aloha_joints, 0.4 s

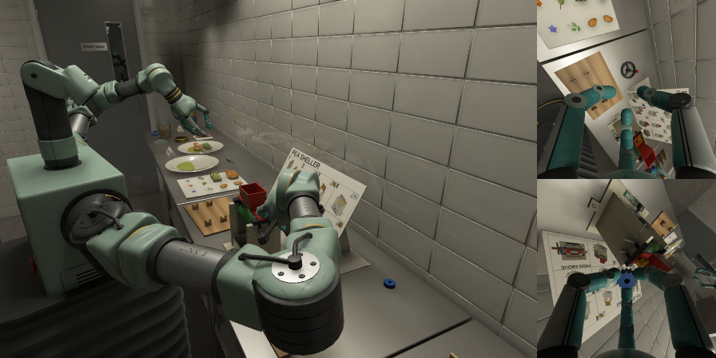R joints 111 76 -104 129 -84 48 135, 434 -199 212, 36 69 -63, 2 67 74, 22, tips 0 -18 146, 16 10 146, -17 11 146. L joints 131 63 -104 108 -113 92 16, 527 330 329, 56 -11 -82, 83 -2 56, 36, tips 0 26 147, 22 -13 147, -22 -13 146. Torso joints 392. Base. Camera -63 -783 618, 58 72 -37, 77 -63 -2
[2.285, 1.100, -1.811, 1.891, -1.964, 1.609, 0.273, 0.25, 0.000, 0.026, 0.147, 0.022, -0.013, 0.147, -0.022, -0.013, 0.146, 1.933, 1.324, -1.817, 2.250, -1.458, 0.845, 2.358, 0.16, 0.000, -0.018, 0.146, 0.016, 0.010, 0.146, -0.017, 0.011, 0.146, 0.392, 0.000, 0.000, 0.000]

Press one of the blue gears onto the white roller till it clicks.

[2.285, 1.100, -1.811, 1.890, -1.964, 1.609, 0.273, 0.25, 0.000, 0.025, 0.147, 0.023, -0.013, 0.147, -0.022, -0.013, 0.146, 1.459, 1.373, -1.688, 2.115, -0.635, 0.536, 1.802, 0.05, 0.000, 0.001, 0.136, -0.009, -0.005, 0.129, 0.008, -0.005, 0.130, 0.392, 0.000, 0.000, 0.000]
